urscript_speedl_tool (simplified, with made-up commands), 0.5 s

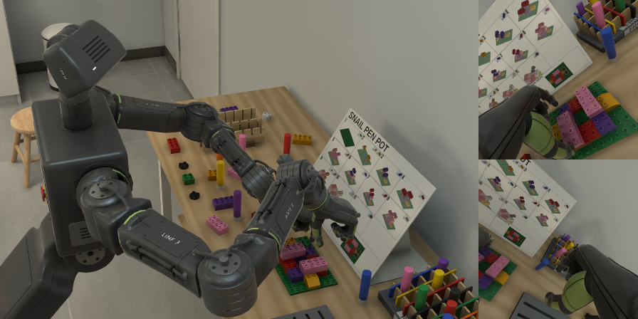R 218 920 1113, 1 100 1, 94 -1 33, 26, tips 15 18 124, 15 75 125, 6 44 74, -10 40 66, -21 39 60. L 162 1073 1288, 0 100 0, -95 0 -32, 52, tips 14 -1 124, 15 -91 125, 7 -44 67, -10 -41 59, -22 -40 53. Base. Camera 1143, 1 54 84, 100 -2 0

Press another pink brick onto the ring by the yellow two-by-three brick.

right: speedl(in_tool([0.000, 0.001, 0.000, 0.00, 0.00, 0.00]), a=5)
right: rq_move(186)
right: set_thumb([0.000, 0.000, 0.000])
right: set_index([0.000, 0.000, 0.000])
right: set_middle([0.000, 0.000, 0.000])
right: set_ring([0.000, 0.000, 0.000])
right: set_little([0.000, 0.000, 0.000])
left: speedl(in_tool([-0.002, -0.071, 0.006, -0.01, 0.01, 0.00]), a=5)
left: rq_move(120)
left: set_thumb([0.000, -0.005, 0.000])
left: set_index([0.000, 0.000, 0.000])
left: set_middle([0.000, 0.002, 0.008])
left: set_ring([0.000, 0.003, 0.010])
left: set_little([0.001, 0.003, 0.008])
set_base([0.000, 0.000, 0.000])
